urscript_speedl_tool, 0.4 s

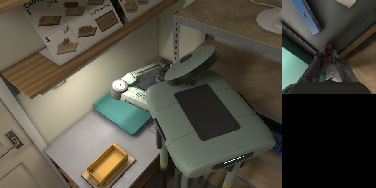R 58 1246 1220, 0 100 0, 100 0 4, 16. Base. Camera 1300, -6 71 70, 100 9 0

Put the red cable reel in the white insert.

speedl(in_tool([0.000, 0.000, -0.087, 0.00, 0.00, 0.00]), a=5)
rq_move(231)
set_base([0.000, 0.000, 0.000])
